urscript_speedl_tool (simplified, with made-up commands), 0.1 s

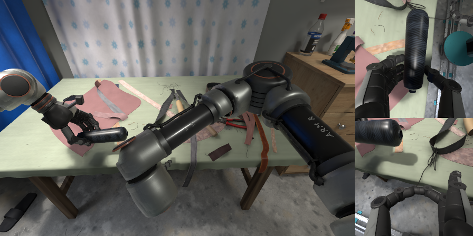R -114 447 329, -29 64 71, 92 0 38, 0, tips 0 -7 128, 23 84 143, 0 4 131, -23 89 140. L -305 401 412, 48 87 6, 13 0 -99, 39, tips 0 29 144, 23 -26 146, 0 -28 147, -23 -25 146. Base. Head -12 38. Camera 485, 0 62 79, 100 0 0

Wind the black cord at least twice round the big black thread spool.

right: speedl(in_tool([0.000, 0.000, 0.000, 0.00, 0.00, 0.00]), a=5)
right: rq_move(255)
right: set_thumb([0.000, 0.000, 0.000])
right: set_index([0.000, 0.000, 0.000])
right: set_middle([0.000, 0.000, 0.000])
right: set_ring([0.000, 0.000, 0.000])
left: speedl(in_tool([0.065, 0.019, 0.059, -0.02, -0.01, 0.04]), a=5)
left: rq_move(206)
left: set_thumb([0.000, 0.000, 0.000])
left: set_index([0.000, 0.000, 0.000])
left: set_middle([0.000, 0.000, 0.000])
left: set_ring([0.000, 0.000, 0.000])
set_base([0.000, 0.000, 0.00])
set_head([0.00, 0.00])
